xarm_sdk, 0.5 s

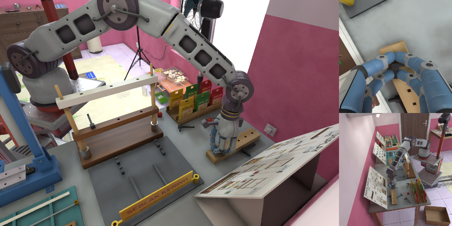R 984 10 43, -2 -12 -99, -50 86 -9, 0, tips 19 -7 146, 18 6 146, -18 9 146, -18 -10 147. Base. Camera 946 -460 572, -24 73 -64, 95 32 1
arm.set_servo_cartesian([983.8, 9.6, 43.1, -174.5, -4.4, -150.2])
arm.set_gripper_position(0)
arm.move_thumb(18.6, -7.0, 146.2)
arm.move_index(18.4, 5.7, 146.4)
arm.move_middle(-18.4, 9.5, 146.4)
arm.move_ring(-18.4, -10.0, 146.8)
base.move(0.0, 0.0, 0.0)

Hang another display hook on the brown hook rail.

arm.set_servo_cartesian([983.6, 9.5, 45.3, -174.5, -4.4, -150.2])
arm.set_gripper_position(139)
arm.move_thumb(18.6, -19.1, 146.1)
arm.move_index(18.4, 19.4, 147.4)
arm.move_middle(-18.4, 16.0, 146.7)
arm.move_ring(-18.4, -16.1, 146.7)
base.move(-0.2, 0.2, 0.0)
